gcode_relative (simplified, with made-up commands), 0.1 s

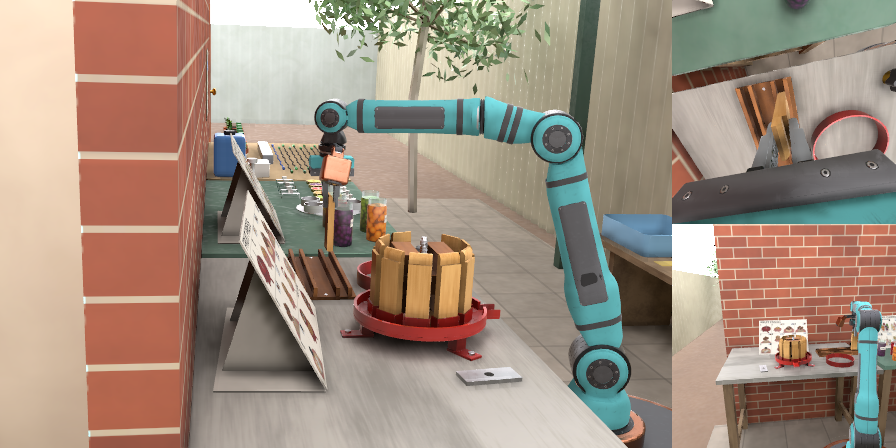R 719 -277 166, 0 0 -100, -100 5 0, 15. Camera 1168 1720 594, -22 -95 -23, -98 22 4

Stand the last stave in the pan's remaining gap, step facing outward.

G91 G1 X-6.8 Y21.0 Z9.1 A0.0 B0.0 C4.1 S0.0
